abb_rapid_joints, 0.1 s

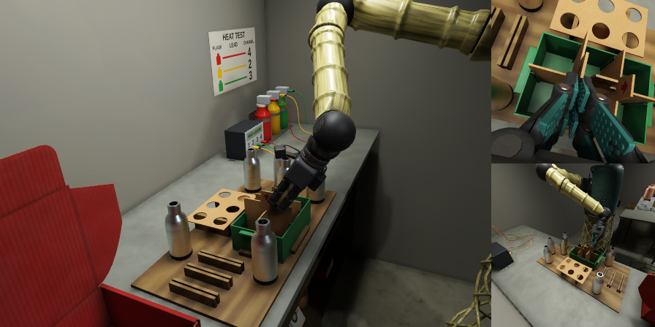R joints 108 27 55 118 60 75 124, 718 -76 138, 50 -23 -83, -43 -90 0, 2. Torso joints 701. Camera 736 672 555, 7 -92 -39, -100 -5 -6
MoveAbsJ [107.8,27.0,54.9,117.7,60.0,74.7,123.5], vmax, fine, tool0;
g_MoveTo 2.5;
Set_torso [700.6];

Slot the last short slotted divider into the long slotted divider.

MoveAbsJ [106.5,26.6,54.2,117.3,58.3,74.2,124.5], vmax, fine, tool0;
g_MoveTo 0.0;
